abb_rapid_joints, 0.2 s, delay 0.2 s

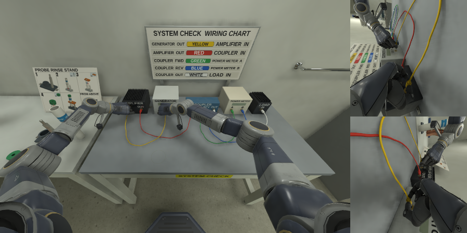R joints 9 73 -86 53 80 -28 -65, 694 65 38, 69 1 -72, -1 100 0, 3, tips 17 33 107, 18 58 108, 7 45 63, -10 43 55, -22 42 51. L joints 46 71 -76 43 117 -56 -129, 698 311 39, 70 -1 -72, 2 100 0, 3, tips 17 -34 106, 19 -58 108, 7 -45 63, -10 -43 56, -22 -42 51. Torso joints 521. Base. Head 0 44. Camera 117 1 566, 72 0 -70, 0 -100 0
T_ROB_R: MoveAbsJ [8.9,73.0,-86.4,53.1,79.7,-27.9,-64.8], vmax, fine, tool0;
T_ROB_R: g_MoveTo 3.0;
T_ROB_R: Set_thumb [16.6,33.5,106.5];
T_ROB_R: Set_index [18.3,58.0,107.9];
T_ROB_R: Set_middle [6.7,45.0,62.7];
T_ROB_R: Set_ring [-10.3,43.4,55.1];
T_ROB_R: Set_little [-22.0,42.2,50.6];
T_ROB_L: MoveAbsJ [45.6,70.8,-76.1,43.4,117.4,-56.4,-128.5], vmax, fine, tool0;
T_ROB_L: g_MoveTo 2.7;
T_ROB_L: Set_thumb [17.5,-33.9,106.4];
T_ROB_L: Set_index [19.0,-58.3,108.4];
T_ROB_L: Set_middle [6.7,-45.0,62.9];
T_ROB_L: Set_ring [-10.0,-43.1,55.8];
T_ROB_L: Set_little [-21.8,-41.7,51.0];
Set_torso [521.2];
Set_base [0.0,0.0,0.0];
Set_head [0.1,44.0];

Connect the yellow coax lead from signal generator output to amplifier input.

T_ROB_R: MoveAbsJ [7.8,72.9,-84.4,50.4,83.5,-29.3,-69.9], vmax, fine, tool0;
T_ROB_R: g_MoveTo 0.0;
T_ROB_R: Set_thumb [17.5,41.7,102.5];
T_ROB_R: Set_index [19.9,48.9,102.0];
T_ROB_R: Set_middle [6.7,45.0,62.2];
T_ROB_R: Set_ring [-10.6,43.4,55.1];
T_ROB_R: Set_little [-21.6,42.2,50.7];
T_ROB_L: MoveAbsJ [44.3,71.2,-75.4,41.2,117.7,-57.0,-129.3], vmax, fine, tool0;
T_ROB_L: g_MoveTo 0.0;
T_ROB_L: Set_thumb [18.4,-42.3,102.8];
T_ROB_L: Set_index [20.3,-49.0,103.0];
T_ROB_L: Set_middle [6.7,-45.0,63.0];
T_ROB_L: Set_ring [-10.4,-42.7,55.7];
T_ROB_L: Set_little [-21.2,-40.9,51.2];
Set_base [-0.2,-0.1,0.0];
